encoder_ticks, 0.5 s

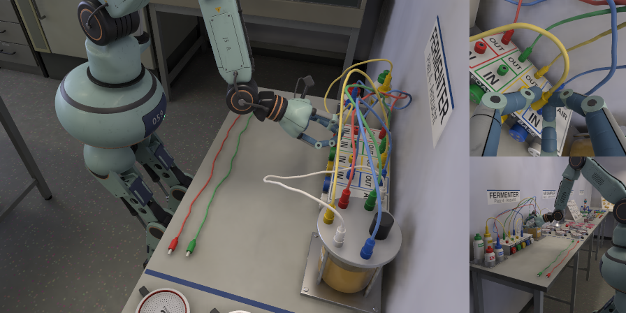R joints 18 37 117 -35 -53 90, 619 -93 168, 91 17 -38, 27 -94 21, 6, tips 0 -17 145, 5 6 142, -7 6 143. Torso joints 289. Base. Camera 602 -827 756, -23 69 -69, 95 31 -1
2254,2472,3380,1645,1451,3075,6,0,-17,145,5,6,142,-7,6,143,289,0,0,2048

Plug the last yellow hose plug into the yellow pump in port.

2244,2605,3262,1627,1331,3151,22,0,11,128,-19,-11,120,19,-11,119,289,0,0,2048
